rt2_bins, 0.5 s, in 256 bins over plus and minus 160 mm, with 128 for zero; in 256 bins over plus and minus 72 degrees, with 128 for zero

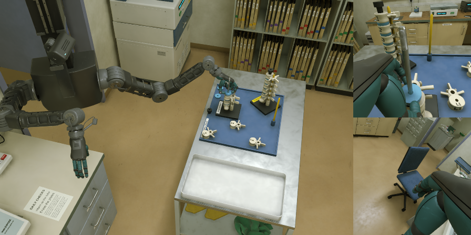R 591 72 326, 3 2 -100, 99 -12 3, 96, tips 15 -12 123, 21 106 124, 4 106 125, -13 107 122. L 121 888 149, 48 -3 -88, -9 -100 -1, 21, tips 18 -22 107, 17 -71 108, 7 -45 65, -10 -43 58. Base. Camera 1598 290 1604, -68 13 -72, 21 98 -2

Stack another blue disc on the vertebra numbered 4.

0 128 128 128 128 128 128 0 128 128 128 128 128 128 128 128 128 128 128 128 128 128 123 128 128 128 207 128 130 129 127 125 130 128 128 128 128 128 128 128 128 128
